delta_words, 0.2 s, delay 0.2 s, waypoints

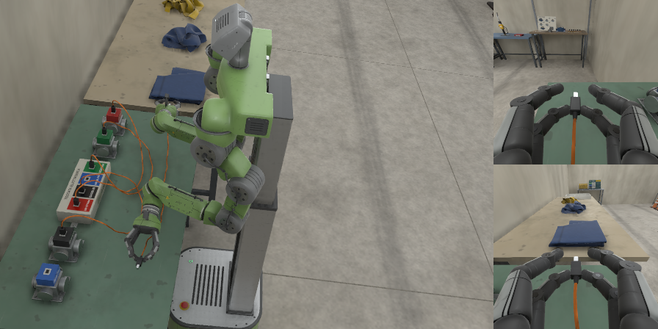R -199 1351 1815, 1 33 94, 100 0 -1, 36, tips 18 -26 147, 18 26 146, -18 14 144, -18 -14 144. L -197 1364 971, -8 31 -95, -100 0 9, 36, tips 18 26 146, 18 -26 147, -18 -15 144, -18 14 144. Base. Camera 1502, 8 68 73, 99 -12 0

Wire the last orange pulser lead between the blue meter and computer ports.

R left 70 up 80 near 80 tipnear 19 ccw 14 tipleft 4 close 1t500500500i500500500m500481491r500519491 L left 80 up 50 near 20 tipaway 16 cw 7 open 1t500500500i500500500m500519491r500481491 B499500500
